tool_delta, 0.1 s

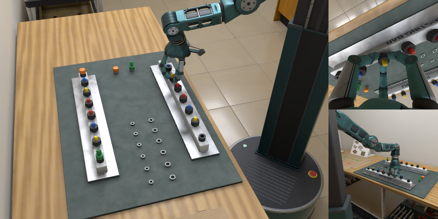R 38 865 1189, -13 98 -16, -59 -21 -78, 23, tips 0 -19 152, 17 10 152, -18 10 152. Base. Camera 1804, 0 66 75, 100 0 0

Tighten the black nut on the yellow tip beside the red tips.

R500501499498488559485t500514494i482490490m517490491 B500500500
